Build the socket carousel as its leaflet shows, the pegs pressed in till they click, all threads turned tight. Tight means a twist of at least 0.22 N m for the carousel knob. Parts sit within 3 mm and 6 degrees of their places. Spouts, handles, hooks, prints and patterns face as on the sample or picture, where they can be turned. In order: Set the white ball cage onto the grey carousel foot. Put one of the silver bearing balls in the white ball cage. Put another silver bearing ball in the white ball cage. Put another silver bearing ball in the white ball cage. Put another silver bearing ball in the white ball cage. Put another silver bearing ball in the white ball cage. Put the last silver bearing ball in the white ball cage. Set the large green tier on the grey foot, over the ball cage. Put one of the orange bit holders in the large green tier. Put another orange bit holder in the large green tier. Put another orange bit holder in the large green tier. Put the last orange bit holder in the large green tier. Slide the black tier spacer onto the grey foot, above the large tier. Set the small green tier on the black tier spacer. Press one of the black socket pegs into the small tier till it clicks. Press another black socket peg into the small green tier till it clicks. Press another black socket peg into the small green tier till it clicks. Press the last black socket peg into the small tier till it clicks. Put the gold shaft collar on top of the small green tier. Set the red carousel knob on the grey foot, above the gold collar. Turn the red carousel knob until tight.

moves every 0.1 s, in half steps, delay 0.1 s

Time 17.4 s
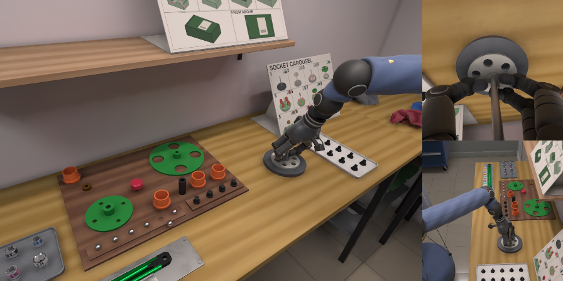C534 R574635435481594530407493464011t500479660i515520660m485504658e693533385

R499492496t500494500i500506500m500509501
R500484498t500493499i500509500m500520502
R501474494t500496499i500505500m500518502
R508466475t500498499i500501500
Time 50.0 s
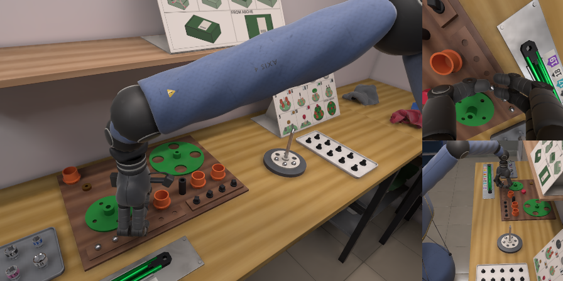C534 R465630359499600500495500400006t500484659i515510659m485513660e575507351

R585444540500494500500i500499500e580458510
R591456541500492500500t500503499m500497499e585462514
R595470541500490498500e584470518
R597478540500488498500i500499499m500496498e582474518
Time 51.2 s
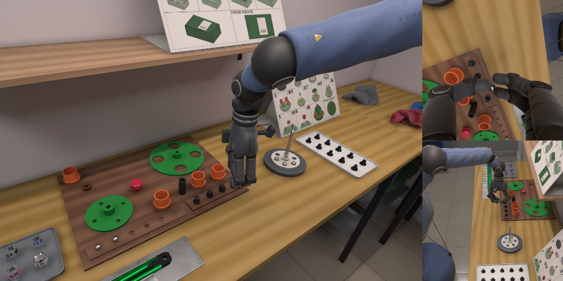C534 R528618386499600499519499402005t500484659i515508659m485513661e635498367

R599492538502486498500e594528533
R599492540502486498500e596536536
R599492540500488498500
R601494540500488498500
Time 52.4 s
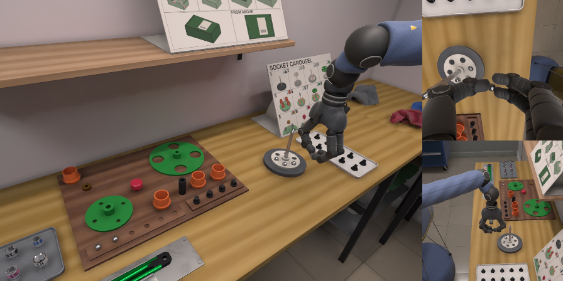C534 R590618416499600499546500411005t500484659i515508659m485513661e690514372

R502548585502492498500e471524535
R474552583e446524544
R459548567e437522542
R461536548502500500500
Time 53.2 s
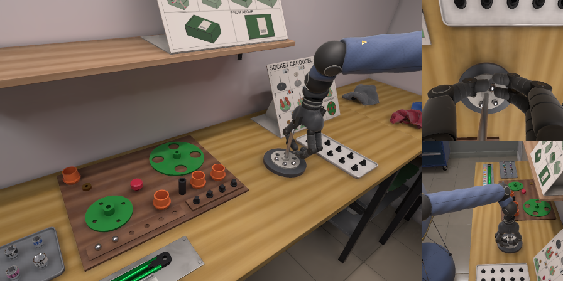C534 R584632436500600499549499413005t500484659i515508659m485513661e678520382

hold
hold
R498496498
R498496498
hold
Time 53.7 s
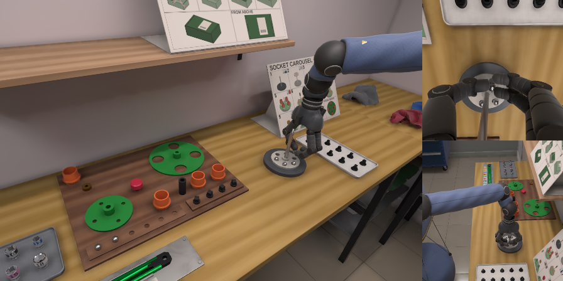C534 R584632436500600499549500413005t500484659i515508659m485513661e678520382

hold
R499512496
R499524496e505530521
R500526498e508538525
R500520498e507534521
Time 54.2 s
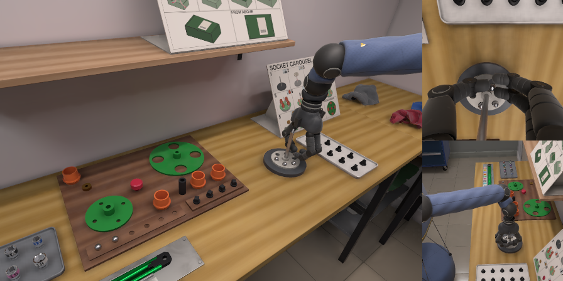C534 R584635436500600499549499413005t500484659i515508659m485513661e678524385

Re504522514
hold
hold
R500498498
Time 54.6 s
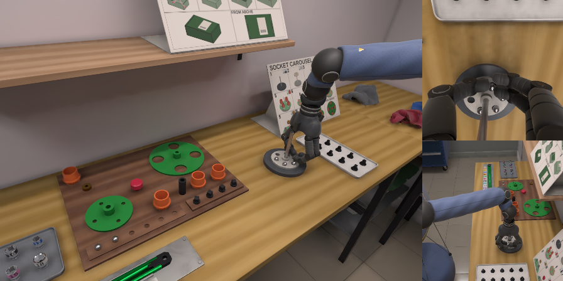C534 R584637436500600499549500413005t500484659i515508659m485513661e679526386

hold
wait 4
R500496498t500502499m500498499
Rt500499500m500499500
R500494498t500498500i500502500m500502500
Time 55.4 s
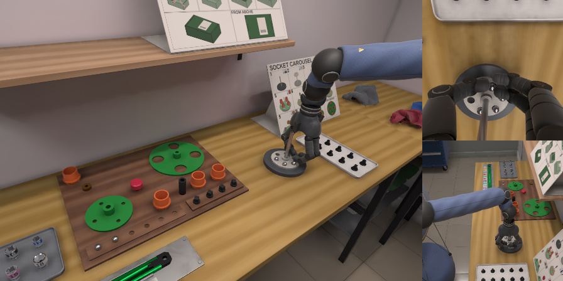C534 R584637436500600499549500413005t500484659i515508659m485513661e679526386

R500492498t500497500i500503500m500503500
R500486498t500496500i500505500m500505500
R499478496t500490500i500514501m500510500
R499454496t500493500i500513501
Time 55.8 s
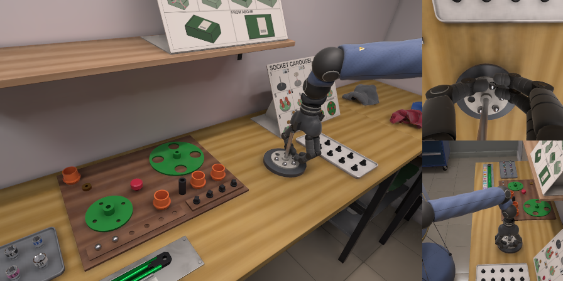C534 R584636436499600499549500413012t500480659i515512659m485517661e680525385

R498428498
R498404498500498500500m500502499e490458473
R498392498500494498500i500502500e485450466
R497384496502490498500e478448463
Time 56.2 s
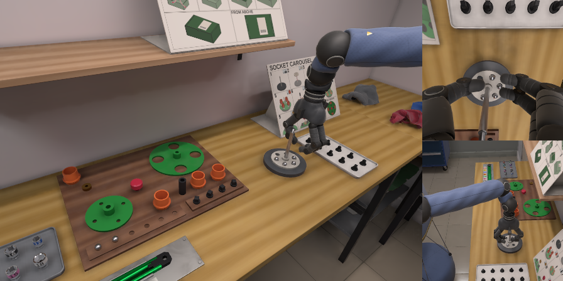C534 R584620436499600499550500413028t500474659i515523660m485524660e678517379

R489390492500486500500e472446462
R462414475500482500500e451434455
R433446457500482498500e436444465
R413480444500480498500e435470487
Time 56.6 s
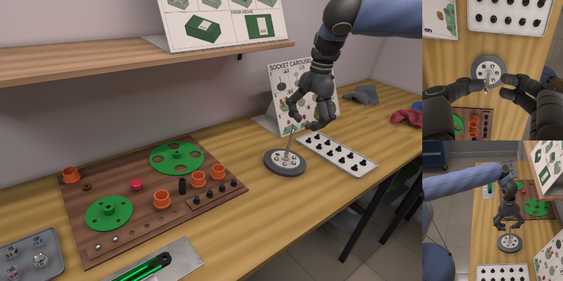C534 R579600432499600499559500419028t500474659i515524660m485524660e669504370

R406504441500480500500e442492505
R406516439500480500500e443500510
R406516437500480500500e441502513
R404516435500478502500e439502511
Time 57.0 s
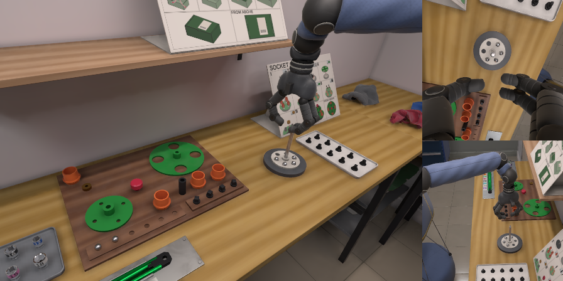C534 R559601421501600500570499429028t500474659i515524660m485524660e656502371

R406516437500478502500e437502509
R406518439498478502500e432504508
R404518437498478502500e429510511
R404516437498478502500e429518514
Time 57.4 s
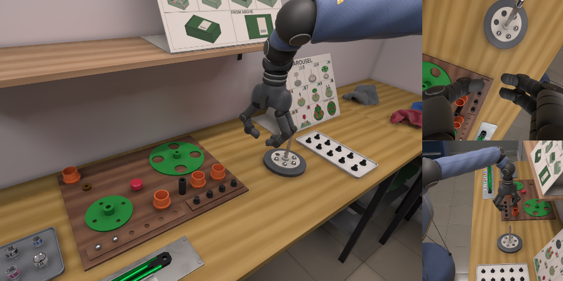C534 R539605408501600500581499441028t500474659i515524660m485524660e641501371

R404516437500478502500
R406516439500478502500
R406516437500478502500
R406516439500480502500
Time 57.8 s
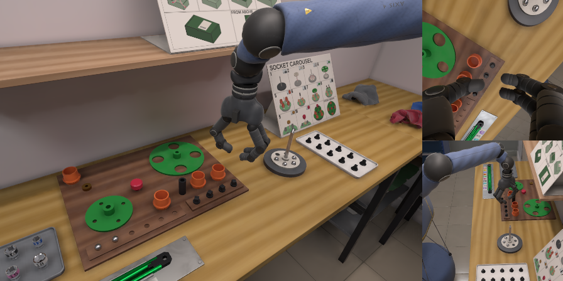C534 R518609395501600500589499455028t500474659i515524660m485524660e624503371

R404516439498480502500
R404516439498478500500e412508481
R404516437500478500500
R404516435500480502500
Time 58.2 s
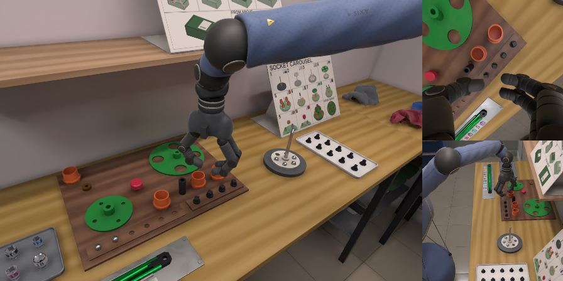C534 R498613383501600499595499470028t500474659i515524660m485524660e604505366

R406516439500482502500
R406516441500480502500
R406518439500482502500
R406522439500482502500e412522463
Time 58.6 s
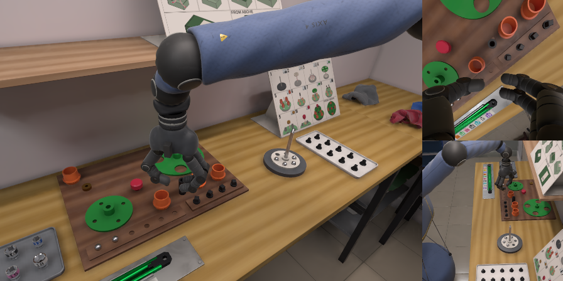C534 R478617370501600499599499484028t500474659i515524660m485524660e585508360

R408526441500484502500e411524459
R408534441500488502500
R415542444500494502500
R431546456
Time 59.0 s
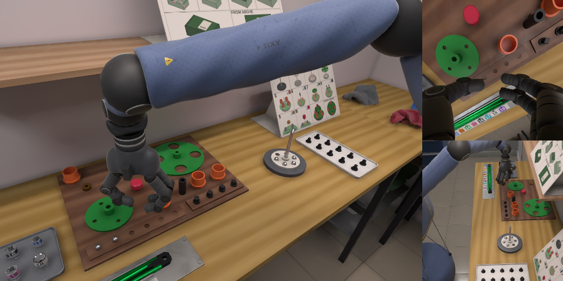C534 R458623358501600499600499494028t500474659i515524660m485524660e566514351

R448544465
R475526481
R493508493
hold
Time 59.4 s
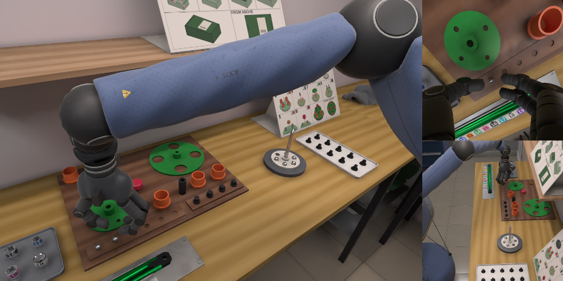C534 R449631352501600500600499494028t500474659i515524660m485524660e559519349

hold
R500520498t500505499i500496500m500496500
R498540498t500506499i500495500m500495500
R498542498500498500500t500505500
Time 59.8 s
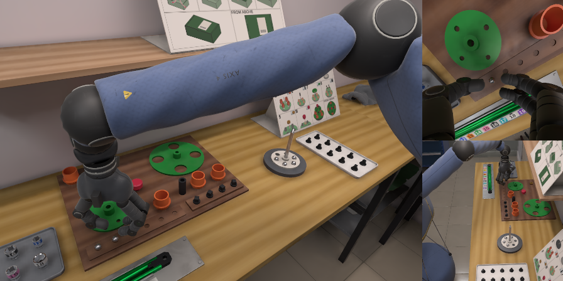C534 R448634352500600500600500494024t500476659i515523660m485522660e558521351

R500524498t500503500i500495500m500495500
R502512498t500502500i500495500m500495500
Rt500503500i500495500m500495500
Rt500503500i500495500m500495500
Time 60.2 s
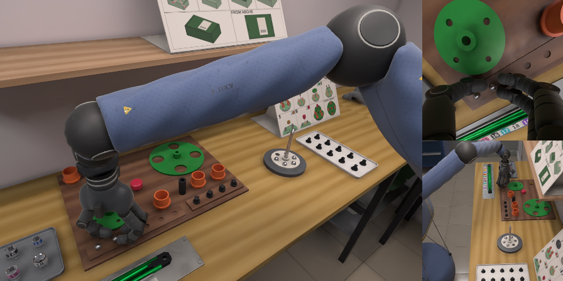C534 R448640352500600500600500495014t500480658i515517660m485516660e558523352

Rt500504500i500495500m500495500
Rt500504500i500495500m500501500
Rt500504500i500495500m500501500
R500500498t500499499i500495500
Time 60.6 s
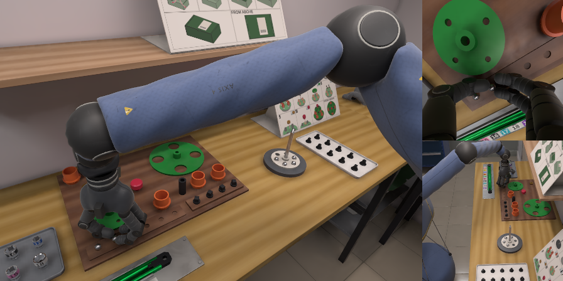C534 R448639352500600500600500495007t500484659i515511660m485515661e558523352

Rt500500499i500500499m500497499
Rt500502498i500500499m500496498
hold
hold
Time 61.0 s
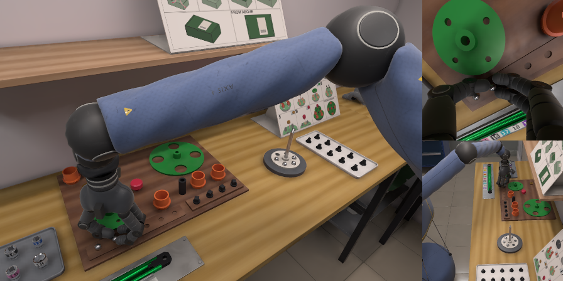C534 R448640352500600500600500495005t500484658i515509659m485514660e558524352

Rt500502499m500497499
hold
hold
R502490500
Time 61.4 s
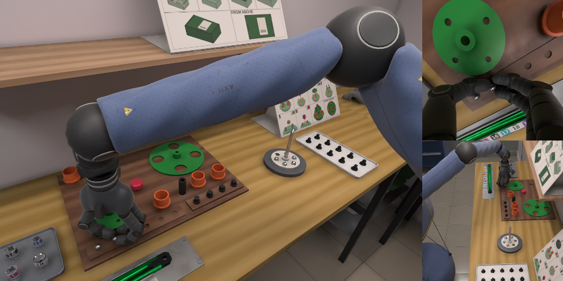C534 R448640352500600500600500495005t500484658i515509659m485514660e558524352

R504480501
R516464510
R531450520
R552438535
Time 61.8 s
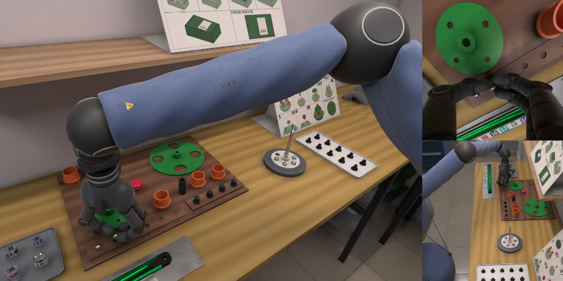C534 R450635353500600500600500495005t500484658i515509659m485514660e562520352

R569438544500498500500
R580448551500496500500
R587460554500494498500e578462525
R589472554500492498500
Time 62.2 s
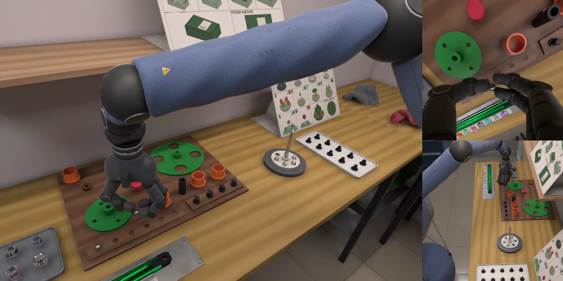C534 R465624363499600500600501497005t500484658i515509659m485514660e578511358

R591482553500492498500
R593492553500490498500
R595496555500490498500
R593500555500490500500
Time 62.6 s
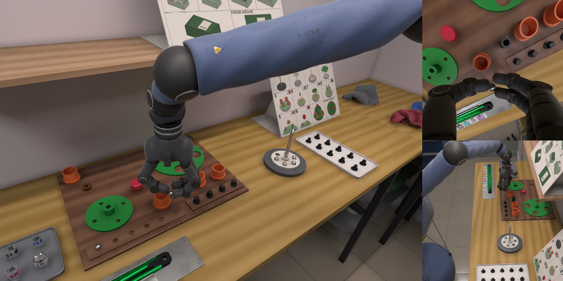C534 R485621375500600500600500504005t500484658i515509659m485514660e597506365

R589500556500490500500e576490523
R588500560500490498500
R584498562500490498500
R583500567500490498500
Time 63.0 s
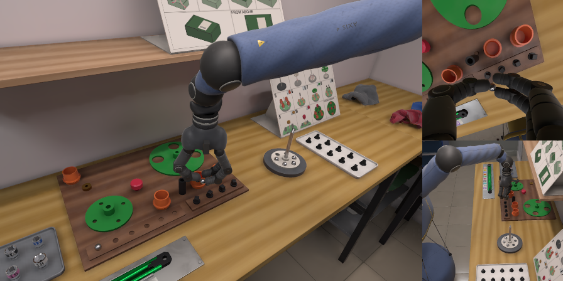C534 R504621388500600499599500512005t500484658i515509659m485514660e614504369

R581498569500490498500
R579498571502490500500e562510523
R576498574502490500500e564526537
R574500578502490500500e562542549
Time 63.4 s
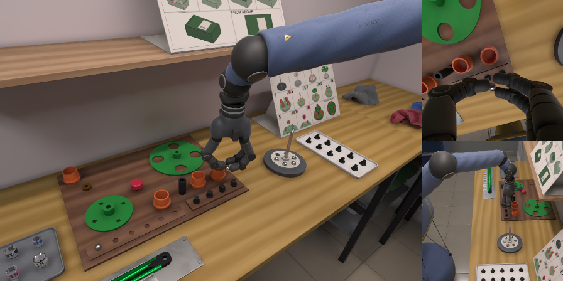C534 R522621403499600499598501519005t500484658i515509659m485514660e629506375

R571500581500490498500e552536539
R569500583500490498500e540520522
R563498584502492498500e532514513
R561498584502492500500t500503499e534528525
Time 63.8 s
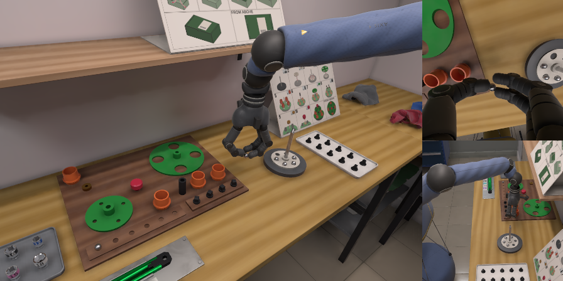C534 R537622421500600499597501526005t500484658i515509659m485514660e639511380

R561500586502492500500m500496499e532534528
R565502585502492500500i500499500
R568508575502494498500
R577520557502496498500
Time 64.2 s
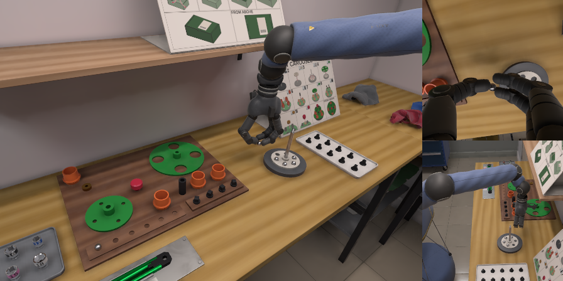C534 R551623440500600499595501531005t500485659i515509659m485514661e647516384

R580532533t500503498
R568536498
R546532471i500501500
R522518470t500502499
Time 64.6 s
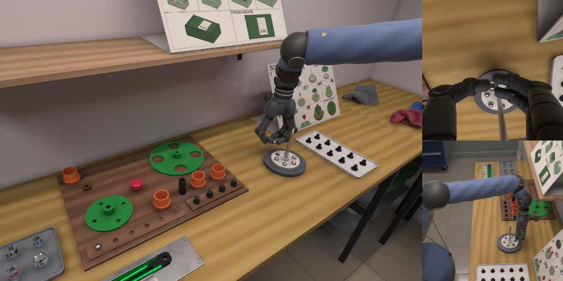C534 R566630444500600499595500533005t500485659i515508659m485514661e659520386

hold
hold
hold
R499512496e504520516
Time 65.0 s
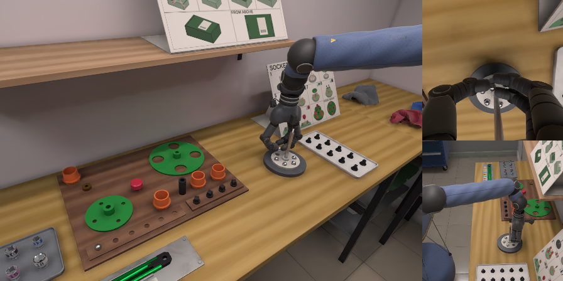C534 R568632442500600500595500533005t500484659i515509659m485514661e660520386

R499524496e512538527
R500526498e510538525
R498518498e504522514
R497506496
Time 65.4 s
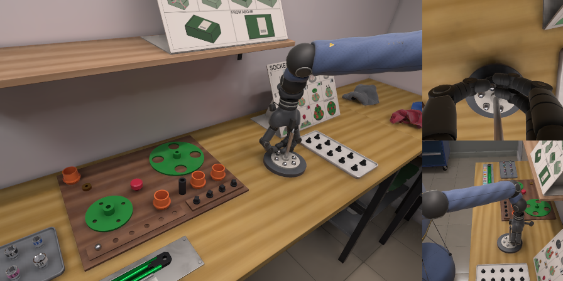C534 R568637442500600499595500532005t500484659i515509659m485514661e662526390

hold
hold
R500498498
Rt500502499m500497499
Rt500501500m500499500
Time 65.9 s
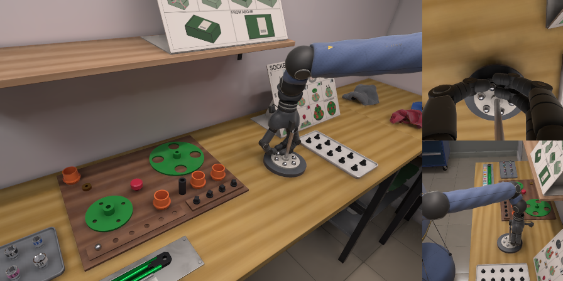C534 R568637442501600499595500533005t500484659i515509659m485514661e662525390

R500496498t500499500i500501500m500501500
Rt500498500i500503500m500503500
R498494498t500496500i500504500m500504500
R497486496t500495500i500505500m500505500
R493478497t500491500i500512501m500509500
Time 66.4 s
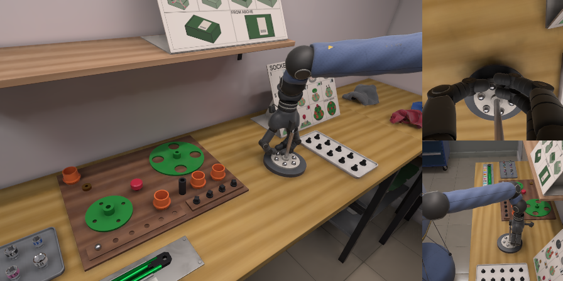C534 R568637442500600499595500533011t500482659i515512659m485517661e662525390

R474470500i500511501
R448464502t500496499m500505499
R422458493i500504500m500501499
R408454481
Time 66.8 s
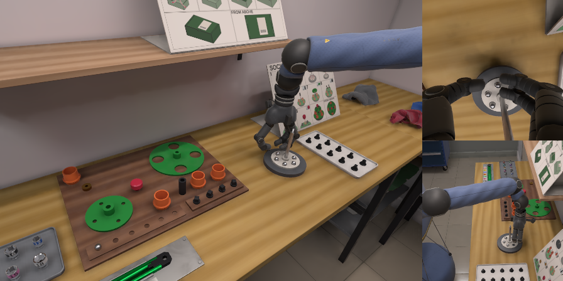C534 R560631442500600499595500533027t500474659i515523660m485525660e652522389

R403458460
R411468442e435484487
R418478427
R425484416500498502500
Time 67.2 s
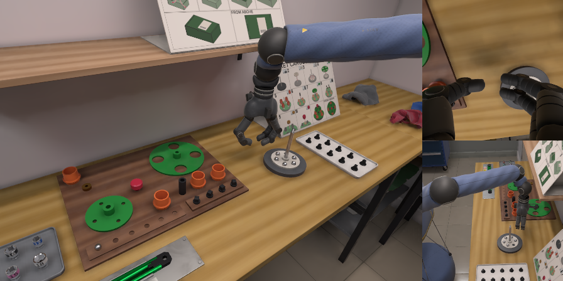C534 R541623433501600499595500532028t500474658i515524660m485524660e638518386

R430492411
R434496411500498500500
R434496409e452494491
R432496409e452494489
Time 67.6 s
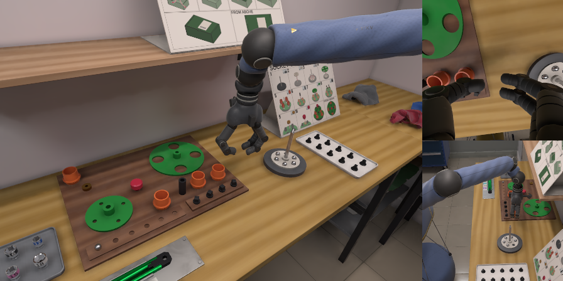C534 R526622415501600500594499534028t500474658i515524660m485524660e629516384

R430496409
R429498414498498500500
R425498416
R421498419500498502500
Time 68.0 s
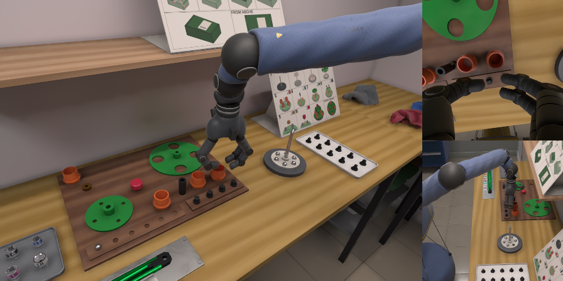C534 R511622397501600500594499535028t500474658i515524660m485524660e616515381

R418496423500498502500e426502479
R416496425e421500473
R415496428
R411498430500498500500
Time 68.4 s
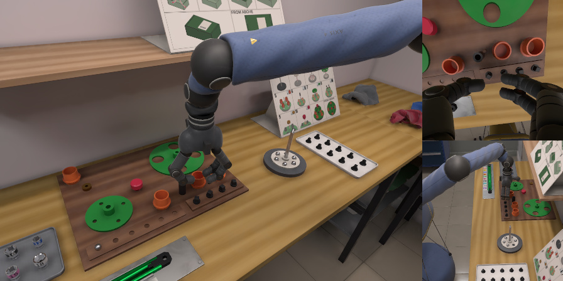C534 R493622381500600500593500536028t500474658i515524660m485524660e600515375

R409498435
R406498437
R406498441
R406498441500498502500
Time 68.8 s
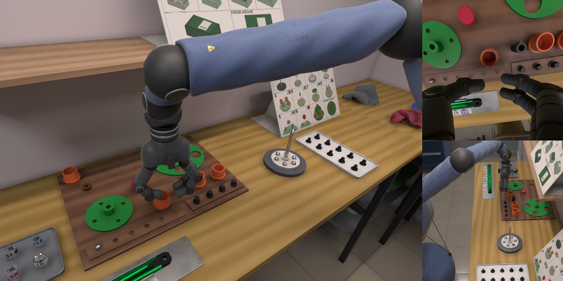C534 R474622367501600500593499536028t500474658i515524660m485524660e580517366

R404502439
R404508439
R408518441
R415528444
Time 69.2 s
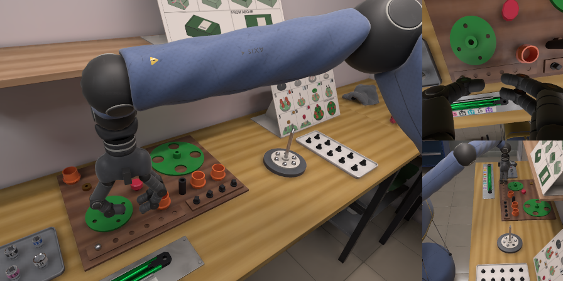C534 R453623355501600500593499537028t500474658i515524660m485524660e561522354

R430538454
R451540467
R475524481
hold
